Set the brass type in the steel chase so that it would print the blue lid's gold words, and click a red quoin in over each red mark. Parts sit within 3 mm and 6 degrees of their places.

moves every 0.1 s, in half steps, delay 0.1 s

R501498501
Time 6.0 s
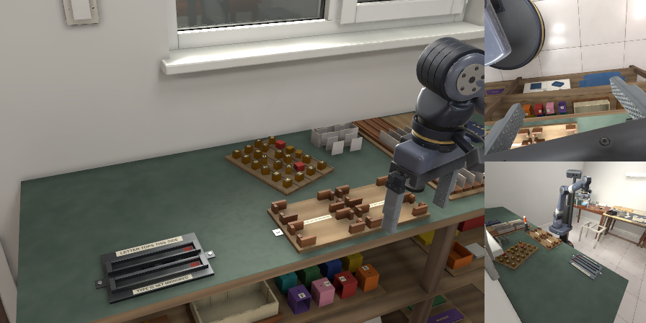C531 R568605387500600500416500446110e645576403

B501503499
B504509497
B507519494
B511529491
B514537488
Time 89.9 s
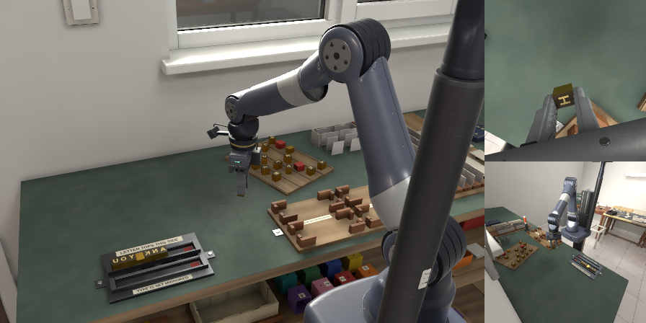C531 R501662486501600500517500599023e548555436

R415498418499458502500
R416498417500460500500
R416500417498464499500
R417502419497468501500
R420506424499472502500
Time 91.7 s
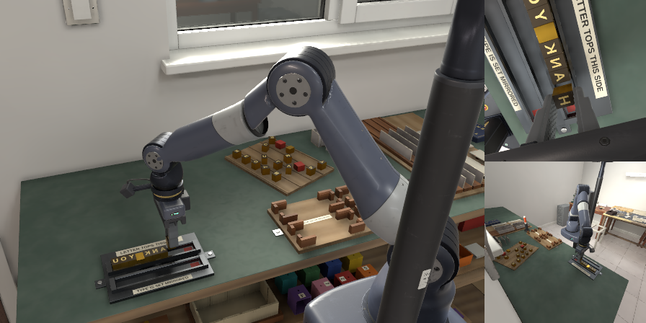C531 R462671449501600499463501593023e525564423

hold
hold
R501508498
R501520498
R501524498
R503520499
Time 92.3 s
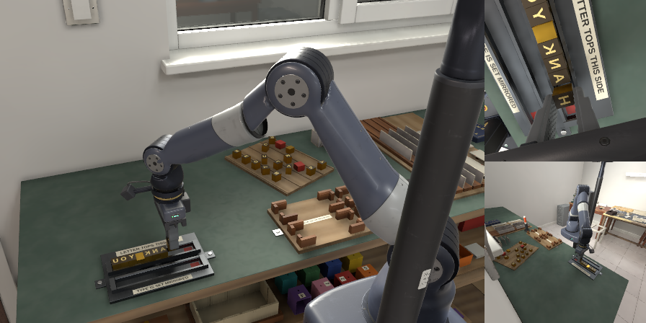C531 R462674449501600499463501593023e524565424

R503516499
R500508500502500501500
R498504499
R498500496
hold
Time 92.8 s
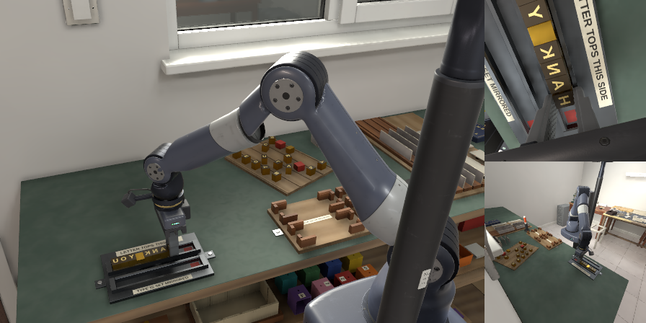C531 R462678449501600500463500593023e523567424

R500498500500500500510
R500498500500500500508
hold
hold
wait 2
R503482499
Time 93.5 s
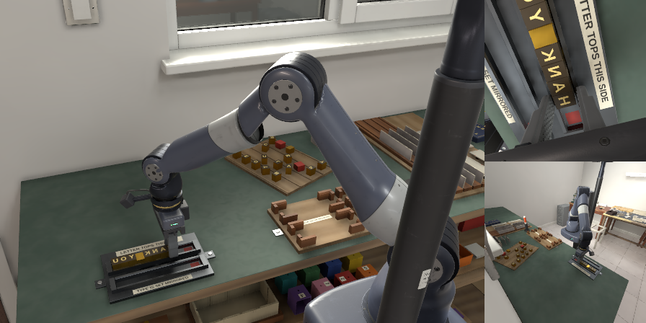C531 R461678449501600500463500593031e522567424

R505464503
R515448521500494500500
R531442544500488500500
R548458572500476500500
R563482591500466500500
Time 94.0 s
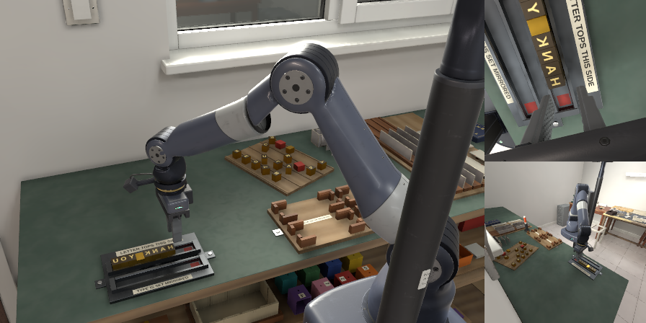C531 R465668454501600500459500591031e528562424

R568496601500460500500
R571498604500454500500
R571498604500448500500
R569498602503446499500
R569500602503444499500
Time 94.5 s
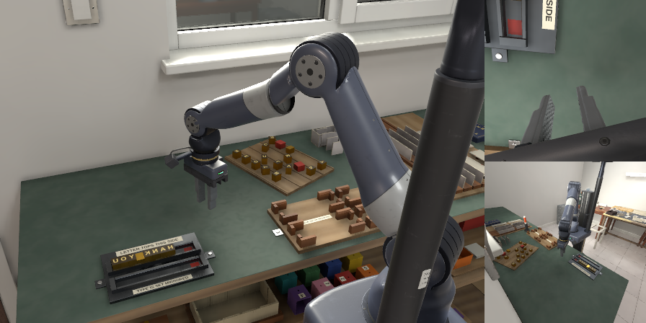C531 R482665481500600500427501568031e537561436

R569500600500442500500
R570498601500442500500
R569498602502444501500
R569498600503448499500
R570500601501450498500
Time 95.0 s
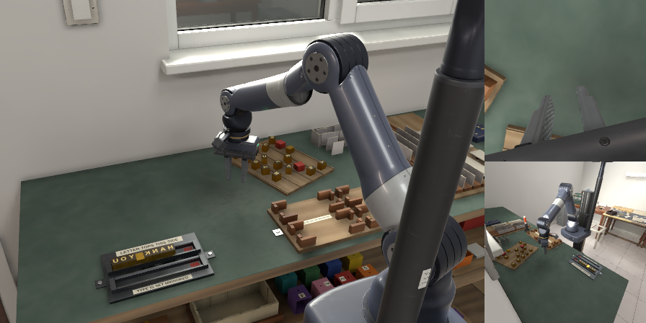C531 R500665509499600500402500521031e544565450

R569498600500456500500
R565500598500462500500
R556508582503470499500
R545518563503480499500
R524524532500490500500
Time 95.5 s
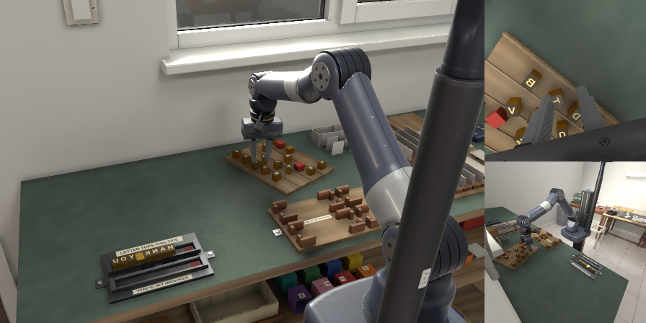C531 R518666535500600500402500482031e551576465

R508526510
hold
R501502498
hold
hold
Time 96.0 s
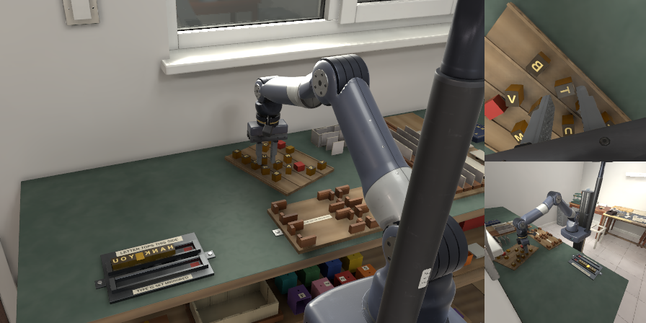C531 R521671540500600500402500478031e552580469

hold
hold
R499500497
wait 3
R501506498
R503516499
R503524499502502501500
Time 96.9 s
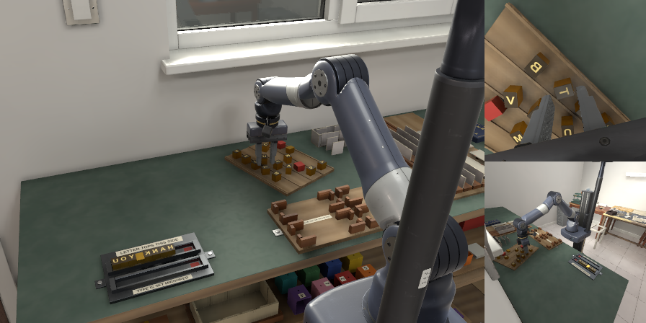C531 R520672540500600500402500478031e552580469

R501522498
R502516497
R501508498500500500469
hold
hold
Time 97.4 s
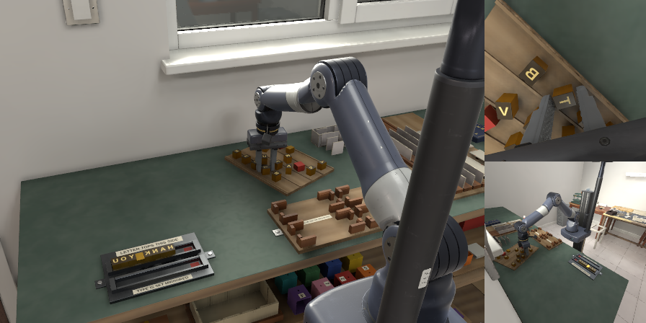C531 R521677540499600500402499479030e551582470

hold
R501494498
R501470498
R501444496
R490430479500506500500
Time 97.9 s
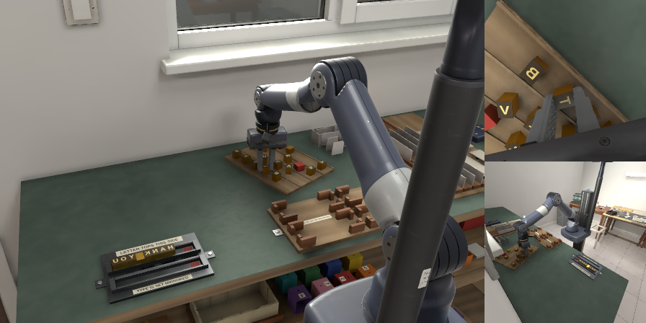C531 R521675540500600500402500479023e551581469

R473436456500512500500
R454456427500522500500
R444480406500534500500
R438492397500542500500
R438496397500548500500
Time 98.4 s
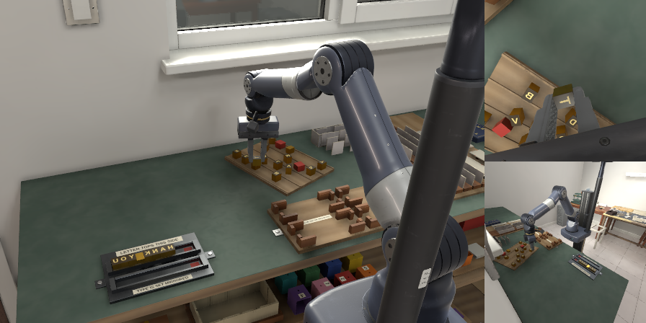C531 R511662525500600501400500496023e549569457

R439498396498552499500
R439498396499554502500
R438498397499556502500
R437498395500560500500
R437498395500558500500
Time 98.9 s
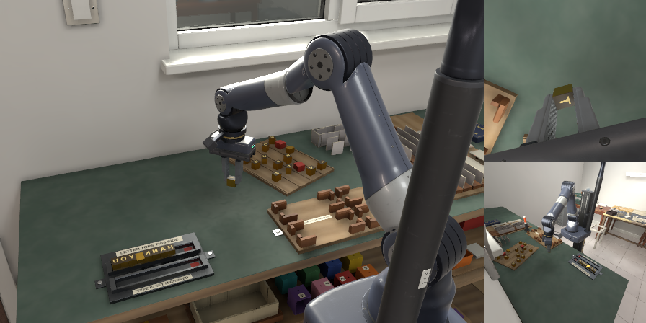C531 R494662497500600501410500543023e543561442

R438496397499556502500
R438498397499554502500
R440498399499550502500
R440500399497544501500
R442506402498538499500
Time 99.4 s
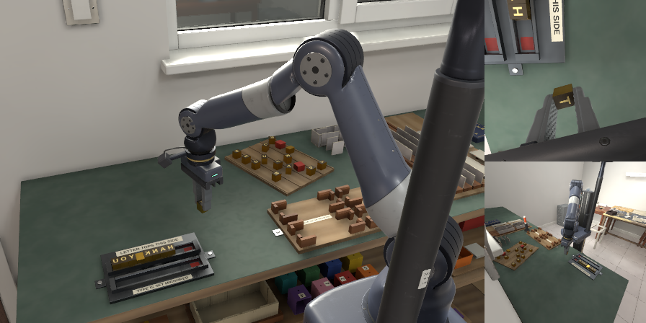C531 R477662469501600501443500582023e536558429

R456522424500526500500
R470536447499516502500
R486538474499508502500
R497530491
R503514499
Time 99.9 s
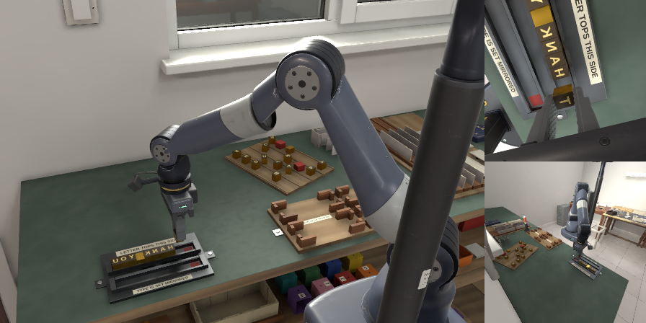C531 R466669450502600500462501593023e528561423

hold
R502498501
hold
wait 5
R503508502
R503520502500502500500
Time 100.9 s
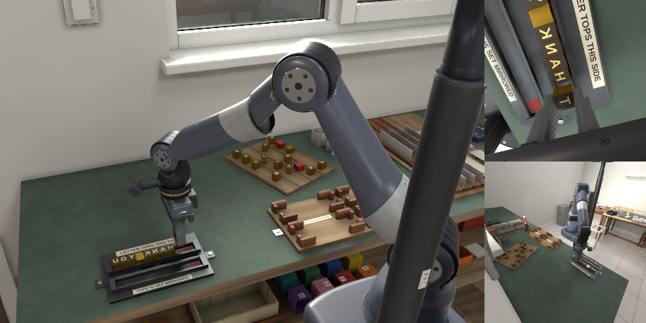C531 R466671451501600500462500593023e527562423

R503526499
R501522498
R501514498
R500508500
R498504499
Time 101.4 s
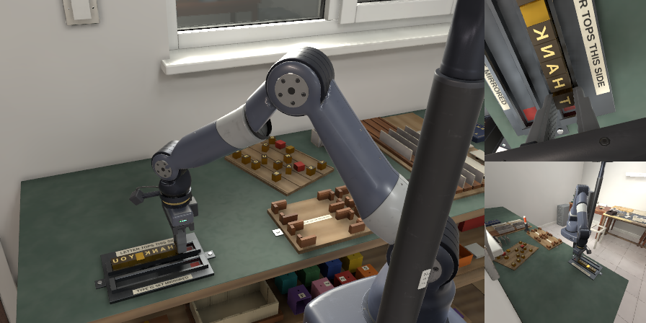C531 R466677451501600500463501593023e525565425

R497502498
hold
R501498498500500500510
R503498499500500500508
hold
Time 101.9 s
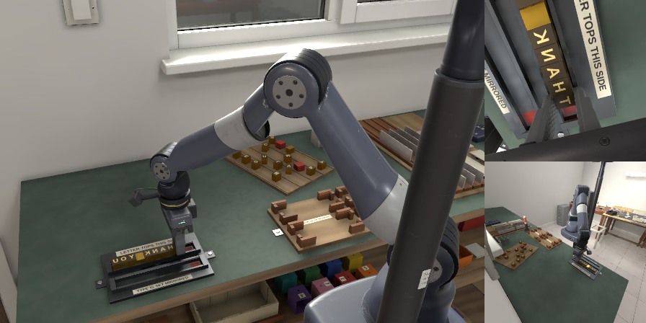C531 R465678450502600500463501593029e524565425

hold
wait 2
R500482500
R502464504500498500500
R507446522500494500500
R515440546501486498500
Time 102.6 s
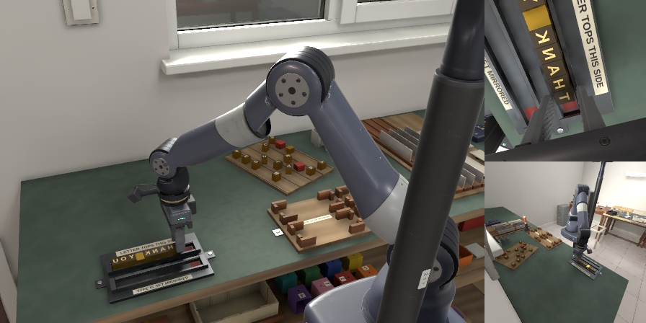C531 R465674451502600500463501593031e526564424

R525456579502474497500
R533478603503462495500
R536492614503452495500
R536498614505446496500
R536500614508442495500
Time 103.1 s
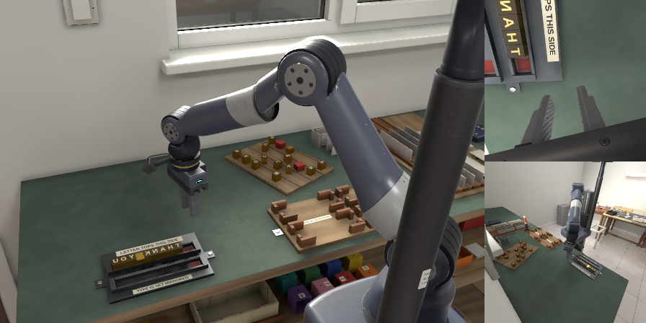C531 R472665473504600502438501578031e531563432

R536498614509438494500
R536498617509434494500
R536498614509432497500
R537498615510430499500
R536500614510432499500
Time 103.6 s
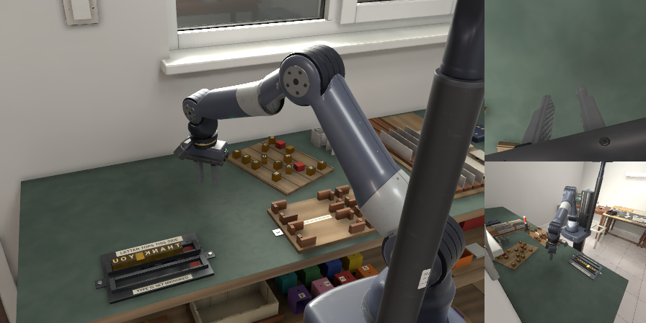C531 R481665505504599512405500530031e533569446

R536498614510434499500
R536498614510434499500
R536498614511438502500
R537498612509442504500
R537498612508448503500
